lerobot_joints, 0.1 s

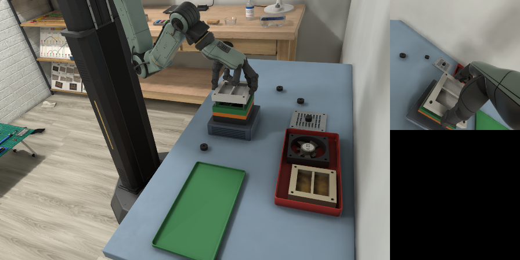R joints 18 2 132 17 -98 -17, 513 -56 156, 2 2 -100, 99 14 2, 106, tips 18 -7 148, 30 119 151, 8 118 150, -13 52 68. Torso joints 684. Camera 876 -818 623, -46 66 -60, 86 50 -12
{"j1.pos": 17.5, "j2.pos": 1.8, "j3.pos": 132.0, "j4.pos": 16.5, "j5.pos": -98.3, "j6.pos": -17.4, "grip.pos": 92, "thumb_x.pos": 18.1, "thumb_y.pos": -6.8, "thumb_z.pos": 148.2, "index_x.pos": 30.3, "index_y.pos": 119.0, "index_z.pos": 151.0, "middle_x.pos": 7.9, "middle_y.pos": 118.3, "middle_z.pos": 149.9, "ring_x.pos": -13.3, "ring_y.pos": 51.8, "ring_z.pos": 67.7, "t1.pos": 684.2}

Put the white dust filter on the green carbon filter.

{"j1.pos": 17.5, "j2.pos": 0.3, "j3.pos": 130.5, "j4.pos": 16.4, "j5.pos": -95.4, "j6.pos": -18.3, "grip.pos": 79, "thumb_x.pos": 19.4, "thumb_y.pos": 32.2, "thumb_z.pos": 149.3, "index_x.pos": 29.3, "index_y.pos": 103.5, "index_z.pos": 153.8, "middle_x.pos": 8.3, "middle_y.pos": 102.5, "middle_z.pos": 149.8, "ring_x.pos": -13.3, "ring_y.pos": 51.9, "ring_z.pos": 67.7, "t1.pos": 684.3}
